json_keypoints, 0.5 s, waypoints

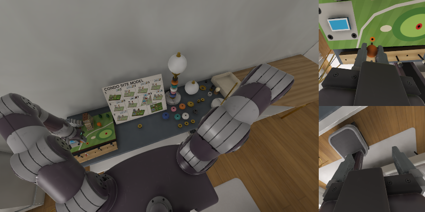R 139 -388 140, 1 -1 -100, -26 -97 1, 94. L 412 359 94, 1 1 -100, -26 -97 -1, 25. Base. Camera 8 -24 868, 52 -19 -83, -34 -94 0
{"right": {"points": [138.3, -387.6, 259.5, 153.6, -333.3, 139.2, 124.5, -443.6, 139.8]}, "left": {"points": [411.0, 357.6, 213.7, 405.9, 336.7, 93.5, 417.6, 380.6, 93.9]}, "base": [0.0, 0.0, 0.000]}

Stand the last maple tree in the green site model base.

{"right": {"points": [139.1, -388.2, 259.3, 153.6, -333.8, 138.9, 124.5, -444.1, 139.7]}, "left": {"points": [413.5, 357.9, 186.7, 409.4, 348.3, 66.8, 414.5, 367.6, 66.7]}, "base": [0.0, 0.5, 0.000]}
